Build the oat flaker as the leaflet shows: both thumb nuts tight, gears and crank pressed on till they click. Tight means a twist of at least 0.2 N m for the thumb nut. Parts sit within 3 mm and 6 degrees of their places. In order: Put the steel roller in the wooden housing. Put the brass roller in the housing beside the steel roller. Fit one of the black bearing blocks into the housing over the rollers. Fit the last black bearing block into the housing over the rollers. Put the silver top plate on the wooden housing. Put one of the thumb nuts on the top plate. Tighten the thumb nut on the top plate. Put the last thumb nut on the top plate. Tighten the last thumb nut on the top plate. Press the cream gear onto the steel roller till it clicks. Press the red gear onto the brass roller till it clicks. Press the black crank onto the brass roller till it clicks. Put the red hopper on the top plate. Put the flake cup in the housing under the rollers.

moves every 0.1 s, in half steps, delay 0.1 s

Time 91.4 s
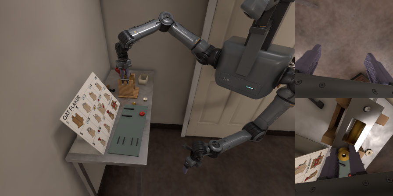C539 R464651496500600500591500542025e532566525 L572746377496600501587503550094e660687402

R501500503500614500500e501500503
R501500503500614500500e500498500
R501500503500614500500e500500500
R501500503500614500500e500500500
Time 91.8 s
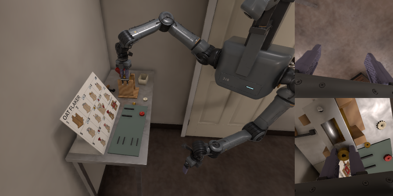C539 R464651496500600500591500458025e532565525 L572746377496600501587503550094e660687402

R501500503500614500500e501498498
R501500503500616500500e500498500
R501500503500606500510e500500500
R501500503500566500508
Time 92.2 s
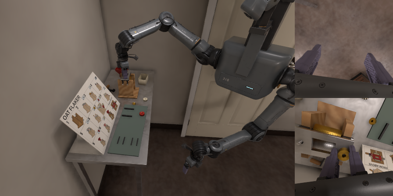C539 R464651496500600500525500403025e532565525 L572746377496600501587503550094e660687402

R501500503500524500500
R501500503500498500500
R502500501500480500500
R499500497500442500500
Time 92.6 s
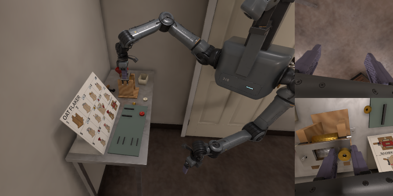C539 R464651496500600500497500400033e532566525 L572746377496600501587503550094e660687402

R498500499500404500500
R500500500500388500500
R500500500500386500500e511470476
R500500500500386500500
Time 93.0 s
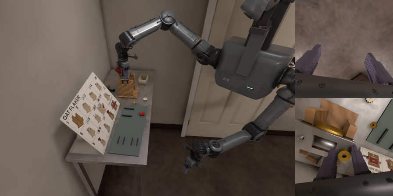C539 R464651496500600500556500417033e534562522 L572746377496600501587503550094e660687402

R500500500500386500500
R500500500500386500500
R500500500500386500500
R500500500500386500500e505486485
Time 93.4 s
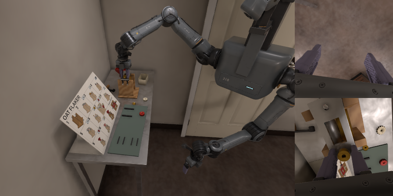C539 R464651496500600500599500489033e536556517 L572746377496600501587503550094e660687402

R500500500500386500500e502494494
R500500500500386500500e502498501
R500500500500386500500e501500503
R500500500500386500500e501500503
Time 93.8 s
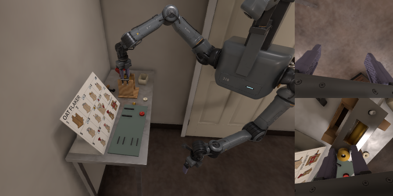C539 R464651496500600500572500569033e537554515 L572746377496600501587503550094e660687402

R500500500500386500500e502500501
R500500500500386500500e502498501
R500500500500386500500e503498499
R500500500500384500500e503498499
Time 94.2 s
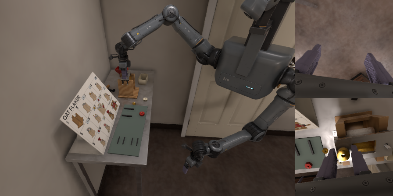C539 R464651496500600500494500600033e537554515 L572746377496600501587503550094e660687402

R500500500500384500500e501498498
R500498500500386500500e499500502
R500500500500386500500e499502504
R500500500500386500500e499502502
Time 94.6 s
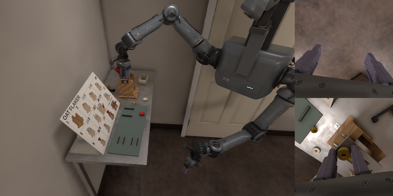C539 R464651496500600500420500559033e537554515 L572746377496600501587503550094e660687402

R500500500500386500500e500500500
R500500500500384500500
R500500500500386500500
R500500500500386500500e506484472
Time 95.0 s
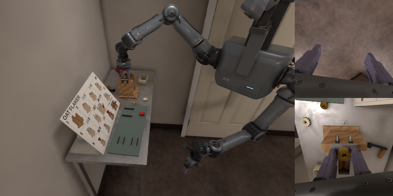C539 R464651496500600500403500476033e538553514 L572746377496600501587503550094e660687402

R500500500500394500488
R500500500500434500500
R500500500500476500500
hold
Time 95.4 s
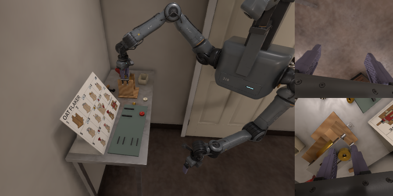C539 R464651496500600500442500418033e539550508 L572746377496600501587503550094e660687402

hold
hold
R499498502501500498495
hold
hold
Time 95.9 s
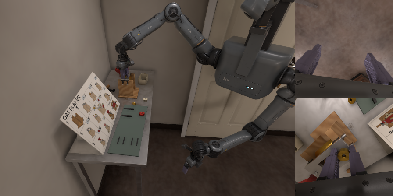C539 R464651496500600500444500417025e539550508 L572746377496600501587503550094e660687402

hold
R501500503502546501500
R501500503500590500500
R501500503500604500500
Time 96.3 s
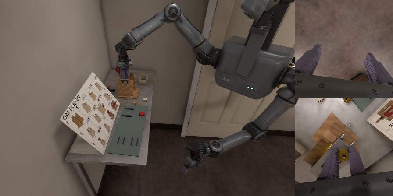C539 R464651496500600500427500432025e539550509 L572746377496600501587503550094e660687401

R501500503500608500500
R501500503500608500500
R501500503500608500500
R501500503500608500500e489528530
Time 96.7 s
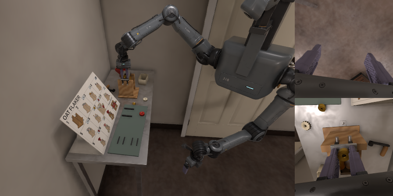C539 R464651496500600500400500506025e537554515 L572746377496600501587503550094e660687402

R501500503500608500500
R501500503500608500500
R501500503500606500500
R501500503500606500500
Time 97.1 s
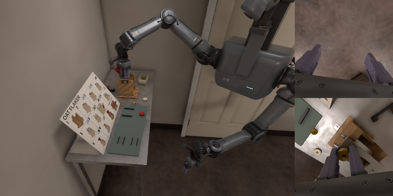C539 R464651496500600500437500577025e534560520 L572746377496600501587503550094e660687402

R501500503500608500500
R501500503500608500500
R502500501500608500500e496512511
R502500501500608500500e501502504
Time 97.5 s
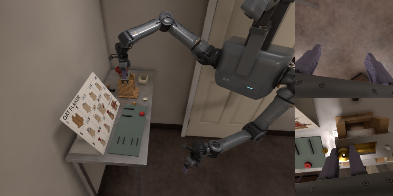C539 R464651496500600500513500599025e532565524 L572746377496600501587503550094e660687402

R502500501500608500500e501502504
R502500501500608500500e501500503
R502500501500606500500e503496499
R502500501500606500500e502500501
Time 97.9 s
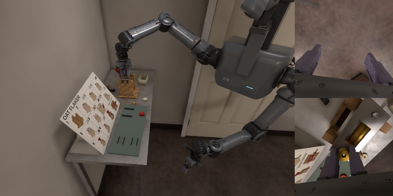C539 R464651496500600500581500558025e532566525 L572746377496600501587503550094e660687401

R502500501500608500500e501500503
R502500501500608500500e501502504
R502500501500608500500e501500503
R502500501500608500500e503496499
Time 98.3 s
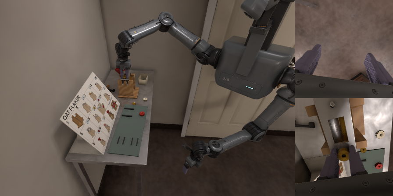C539 R464651496500600500598500480025e532566525 L572746377496600501587503550094e660687401

R502500501500606500500e502498501
R502500501500606500500e501500503
R502500501500608500500e501500503
R501500503500608500500e502500501
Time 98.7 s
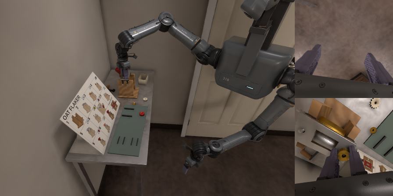C539 R464651496500600500553500415025e532566525 L572746377496600501587503550094e660687401

R501500503500600500510e503498499
R501500503500562500508
hold
R501500503500498500500
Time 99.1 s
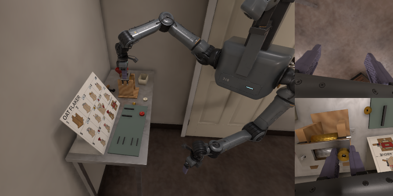C539 R464651496500600500497500400032e532566525 L572746377496600501587503550094e660687402

R499500497500480500500
R499500497500442500500
R500500500500406500500
R500500500500390500500e511470481
